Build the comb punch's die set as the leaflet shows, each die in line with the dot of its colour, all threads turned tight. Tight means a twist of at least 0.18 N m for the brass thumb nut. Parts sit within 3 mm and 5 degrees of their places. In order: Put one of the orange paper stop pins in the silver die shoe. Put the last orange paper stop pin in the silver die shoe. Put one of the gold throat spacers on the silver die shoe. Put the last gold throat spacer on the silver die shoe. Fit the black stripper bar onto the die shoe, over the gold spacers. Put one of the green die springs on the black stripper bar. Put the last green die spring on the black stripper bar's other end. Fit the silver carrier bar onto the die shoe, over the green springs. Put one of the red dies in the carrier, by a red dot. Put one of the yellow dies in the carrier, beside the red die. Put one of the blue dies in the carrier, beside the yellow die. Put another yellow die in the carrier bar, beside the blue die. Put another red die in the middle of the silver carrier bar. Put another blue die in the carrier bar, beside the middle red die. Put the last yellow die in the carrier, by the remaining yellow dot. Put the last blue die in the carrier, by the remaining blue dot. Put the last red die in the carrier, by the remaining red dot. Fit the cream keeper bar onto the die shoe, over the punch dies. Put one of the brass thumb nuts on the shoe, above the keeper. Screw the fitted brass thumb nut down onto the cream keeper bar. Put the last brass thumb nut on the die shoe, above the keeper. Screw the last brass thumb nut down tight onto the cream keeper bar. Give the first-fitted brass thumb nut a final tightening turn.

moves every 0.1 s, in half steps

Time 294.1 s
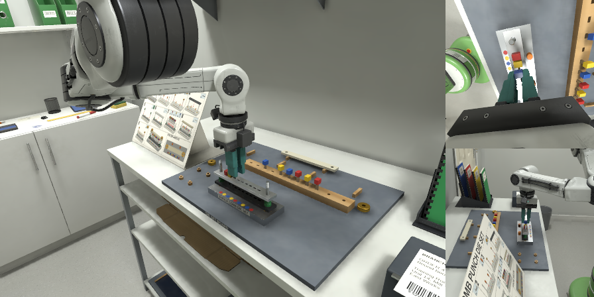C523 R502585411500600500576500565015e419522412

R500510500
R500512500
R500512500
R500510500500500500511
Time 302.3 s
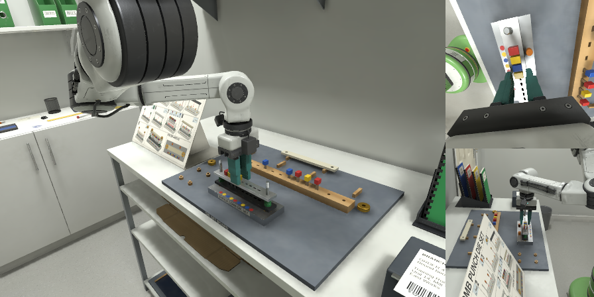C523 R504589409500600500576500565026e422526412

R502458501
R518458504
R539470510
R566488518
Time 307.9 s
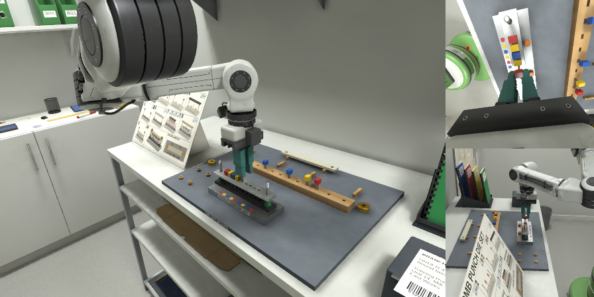C523 R506583406500600500576500565015e424525414

R500510500
R500510500
R500510500
R500510500
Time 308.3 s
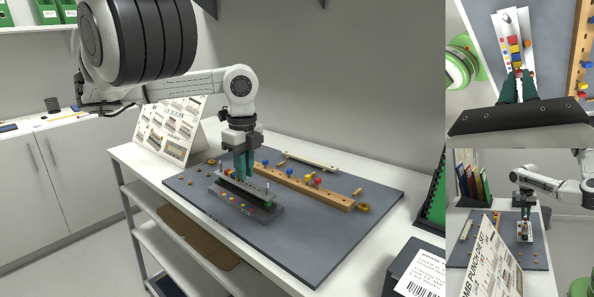C523 R506585406500600500576500565015e424527414

R500510500
R500510500
R500510500
R500512500
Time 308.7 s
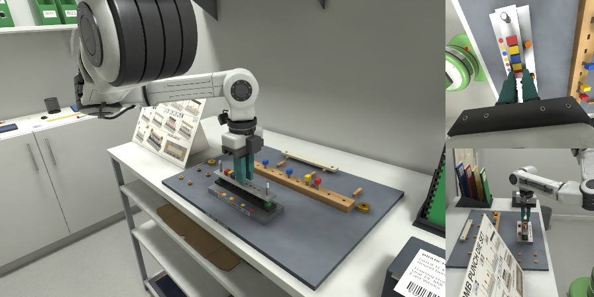C523 R506588406500600500576500565015e424528413

R500510500500500500511
hold
hold
hold
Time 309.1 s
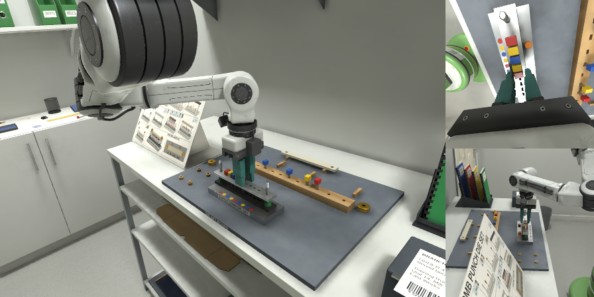C523 R506589406500600500576500565026e424528413

hold
hold
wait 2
R498478499500500500508
R499458502
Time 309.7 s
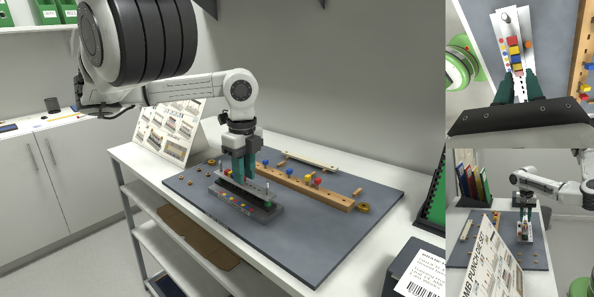C523 R506586406500600500576500565026e424528413

R508458514
R518472532
R532490559
R543504580
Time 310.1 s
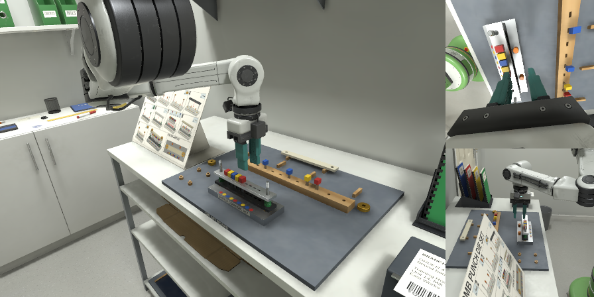C523 R511581415500600500576500565034e428524417

R548516590
R549522593
R548528590
R546532583e552502521
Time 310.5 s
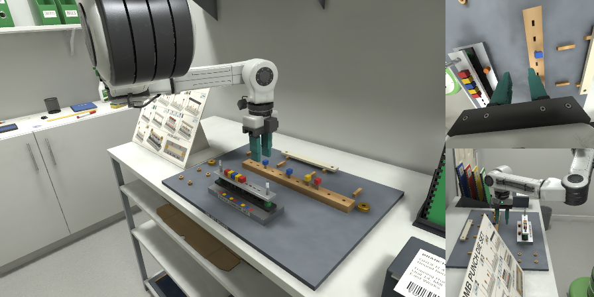C523 R522586435500600499576501565034e439524423

R534528564
R523522542
R511514521
R504504508503500499500
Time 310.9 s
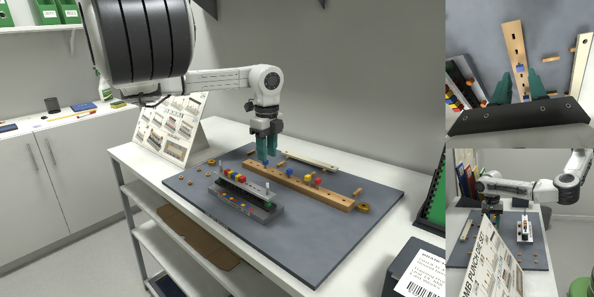C523 R526591443500600499576501565034e446525425

hold
hold
R501508498
R501518498
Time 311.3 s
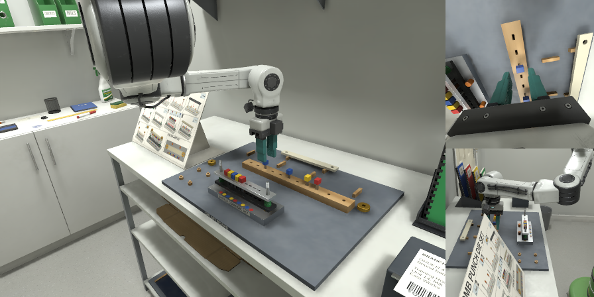C523 R526592442500600500576500565034e445525425

R500524500
R500524500500500500466
R501518498
hold
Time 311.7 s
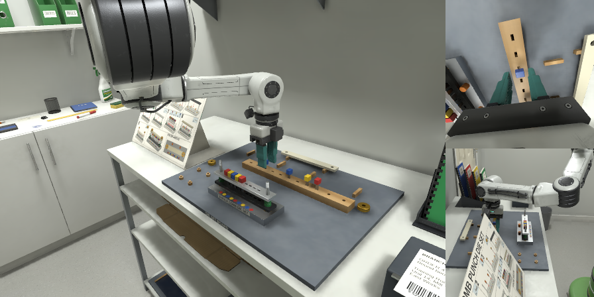C523 R526596442500600500576500565034e446528424

R498502499
hold
R500500500
hold
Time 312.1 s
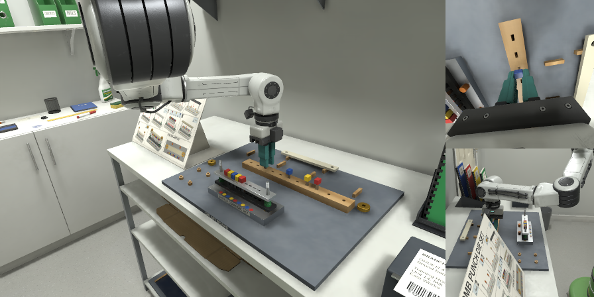C523 R526596442500600500576500565015e446528424

hold
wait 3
R500478500
R499452497
R493430485
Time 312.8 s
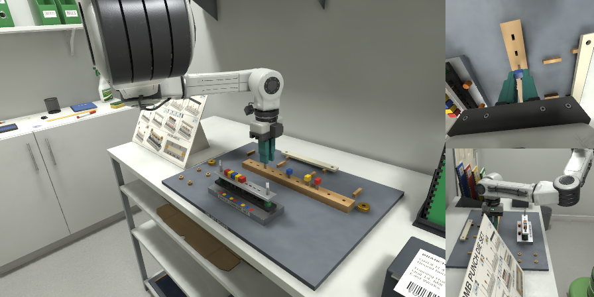C523 R526591442500600500576500565015e445526424

R486420469e476456506
R479420452
R473424439
R471432429
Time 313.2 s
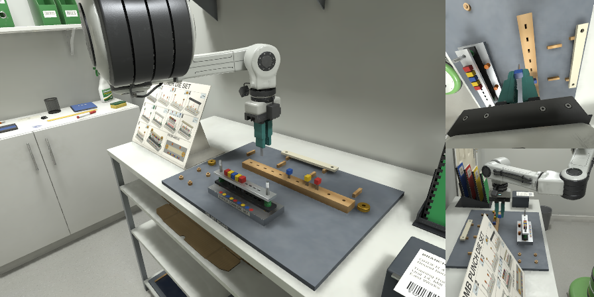C523 R522575433500600501576499565015e439518425

R468440424
R464452418
R461466415
R463490416e471500485
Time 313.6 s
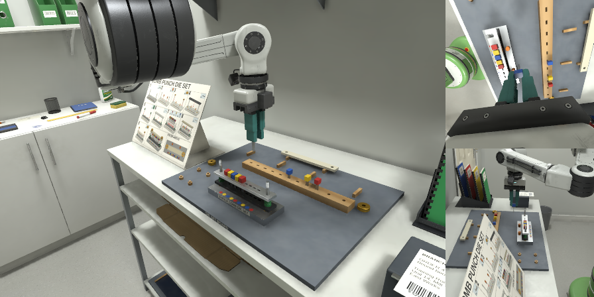C523 R514564416500600501576499565015e432515422

R468518424
R478550445
R487570465
R494564483
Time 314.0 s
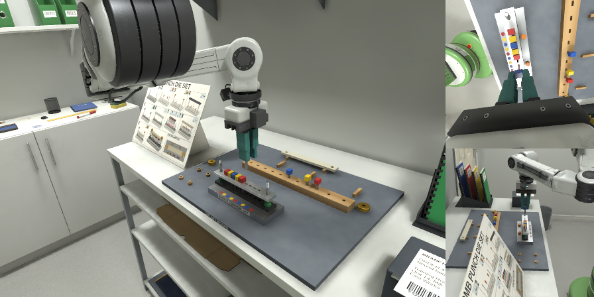C523 R509573404500600500576500565015e428521418

R498546495
R500522500
R500506500
hold
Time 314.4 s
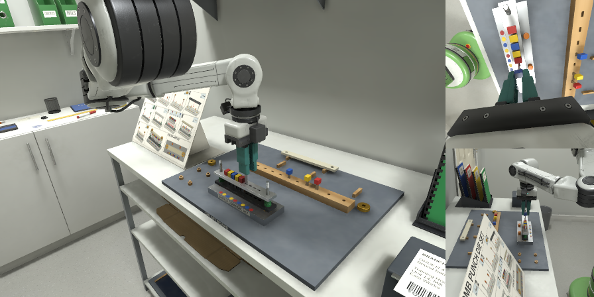C523 R509580403500600500576500565015e427525416

hold
R500500500
R500502500
R500506500
R500508500
R500510500
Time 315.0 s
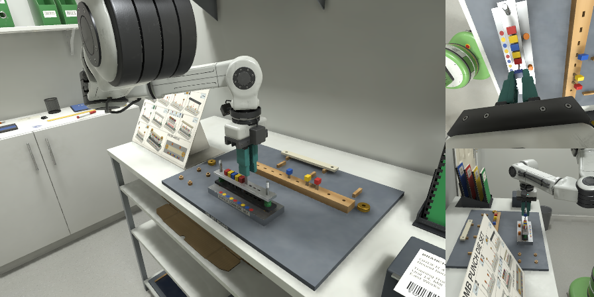C523 R509581403500600500576500565015e427525416

R501510498
R501510498
R500510500
R500512500
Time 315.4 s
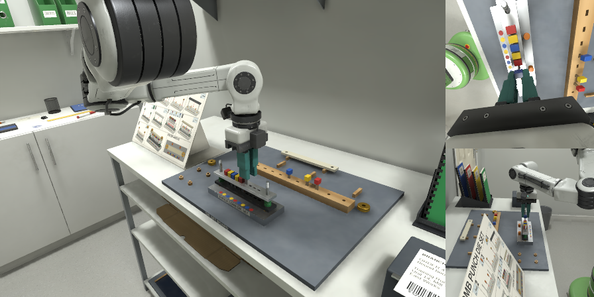C523 R509583403500600500576500565015e427526416

R500512500
R500510500
R500510500
R500510500
